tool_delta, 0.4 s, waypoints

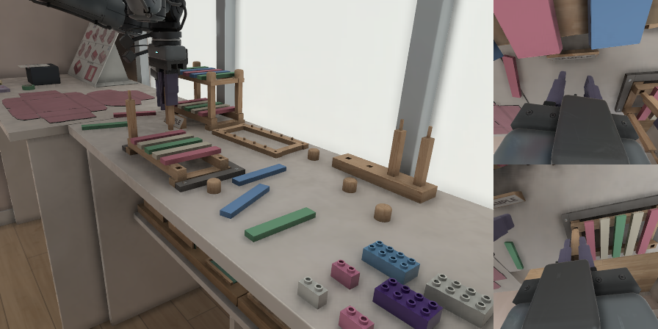R -179 193 906, 0 100 0, 61 0 -79, 15. L -226 242 1069, 0 100 0, 39 0 -92, 38. Base. Camera 308, 1 36 93, 100 -2 0

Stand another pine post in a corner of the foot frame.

R501501503500500500485 L500500500 B500500500
